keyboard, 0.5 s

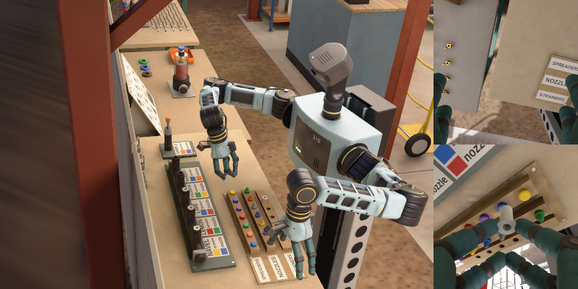R 93 1059 1474, 32 94 -14, 40 0 92, 13, tips 19 -14 130, 19 16 130, -19 6 127, -19 -6 127. L 235 950 977, 0 100 0, -45 0 89, 112, tips 19 66 131, 19 -66 131, -19 -66 131, -19 66 131. Base. Camera 2076, 2 54 84, 100 -5 0

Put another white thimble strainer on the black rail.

R> a104 r18 w28 x13
